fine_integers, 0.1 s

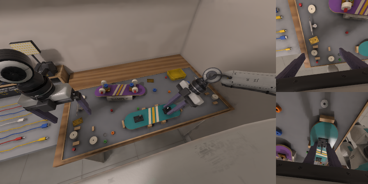R 351 -254 855, 0 57 -82, -100 -1 0, 33. L 400 200 948, 0 0 -100, 0 -100 0, 128. Base. Camera 142 -21 1349, 59 -17 -79, -28 -96 0
35084,-25432,85481,-18855,18586,5905,3286,39985,20023,94766,-31410,6,-3,12800,0,0,0

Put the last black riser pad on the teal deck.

35087,-25427,85379,-18853,18596,5905,4785,40000,20028,94748,-31410,7,-2,12800,-21,1,0
